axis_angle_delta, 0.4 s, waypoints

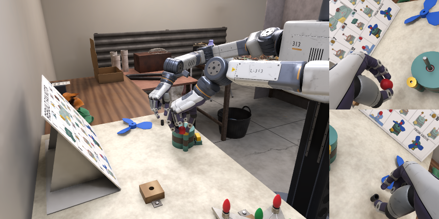R 582 -295 52, -3 14 -99, 97 25 1, 14, tips 15 26 124, 15 67 126, 6 44 75, -10 40 66, -21 38 60. L 620 -29 112, 1 -1 -100, -87 49 -1, 16, tips 15 -32 124, 24 -62 125, 6 -63 125, -10 -43 56, -22 -42 51. Base. Camera 942 578 462, -36 -85 -38, -92 40 -2

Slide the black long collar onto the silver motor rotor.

right position: 0.1 0.0 -0.5; gripper: 1.3; thumb: 0.0 0.0 0.0; index: 0.0 0.0 0.0; middle: 0.0 0.0 0.0; ring: 0.0 -0.1 -0.1; little: 0.0 0.0 0.0
left position: -5.6 6.8 4.4; rotation: 0.05 0.17 0.99 4.5; gripper: 0.2; thumb: 0.1 -1.2 -0.3; index: -0.1 0.6 -0.1; middle: 0.0 0.6 -0.2; ring: 0.0 0.0 0.0; little: 0.1 0.0 0.0
base: 0.0 0.0 0.0
